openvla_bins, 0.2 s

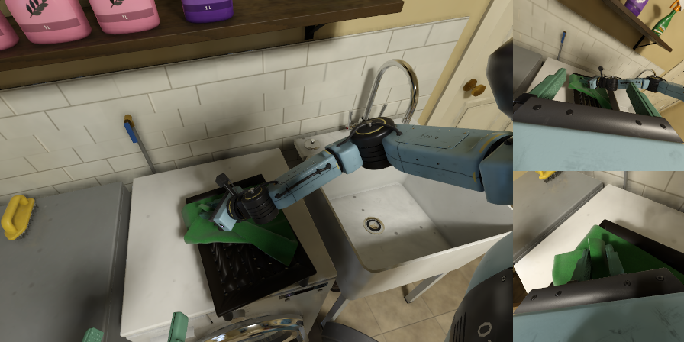R -140 113 760, -72 16 68, 40 -70 59, 28. L -145 192 312, -3 -65 76, 94 -27 -19, 110. Camera 1611, -5 -67 -74

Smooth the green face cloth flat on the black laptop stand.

127 129 127 128 128 128 41 128 128 128 128 128 128 255
